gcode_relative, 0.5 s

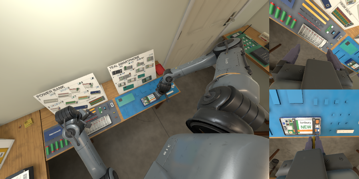R 217 -405 89, 0 0 -100, -26 -96 0, 12. L 495 87 221, 0 0 -100, 0 -100 0, 94. Base. Head -52 66. Camera 197 -47 902, 25 -32 -91, -79 -62 0

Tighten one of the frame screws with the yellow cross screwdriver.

T1 G91 G1 X-0.4 Y0.9 Z0.0 A-0.1 B0.0 C-23.1 S8.1
